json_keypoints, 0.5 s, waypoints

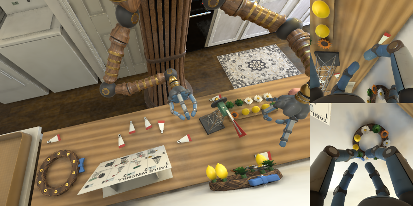R 618 -51 1039, 100 6 -1, -5 97 26, 32, tips 0 -26 178, 27 0 179, 0 26 179, -27 0 179. L 740 384 984, 17 -20 -96, 47 88 -10, 22, tips 0 21 163, 146 0 157, 0 -21 162, -144 0 160. Base. Camera 881 -220 1754, -47 2 -88, 21 97 -9
{"right": {"points": [498.1, -57.6, 1040.7, 619.3, -76.0, 1032.5, 616.6, -25.4, 1046.0], "thumb": [0.0, -25.7, 178.4], "index": [26.6, -0.1, 178.7], "middle": [0.3, 26.3, 179.2], "ring": [-26.6, 0.2, 179.0]}, "left": {"points": [719.3, 407.8, 1100.1, 750.1, 402.2, 982.3, 730.2, 365.5, 986.3], "thumb": [0.0, 20.9, 162.7], "index": [146.1, 0.0, 157.3], "middle": [-0.1, -20.7, 162.3], "ring": [-143.6, 0.0, 159.8]}, "base": [0.0, 0.0, 0.000]}

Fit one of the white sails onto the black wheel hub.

{"right": {"points": [498.1, -57.4, 1040.9, 619.2, -75.8, 1032.8, 616.5, -25.4, 1046.2], "thumb": [0.0, -26.4, 179.0], "index": [26.3, -0.3, 179.5], "middle": [0.2, 26.2, 179.3], "ring": [-26.5, 0.2, 179.0]}, "left": {"points": [743.0, 376.9, 1074.2, 784.5, 375.9, 959.6, 748.0, 354.8, 954.5], "thumb": [0.0, 21.2, 162.7], "index": [146.2, 0.0, 157.2], "middle": [-0.1, -20.9, 162.4], "ring": [-146.6, 0.0, 156.9]}}
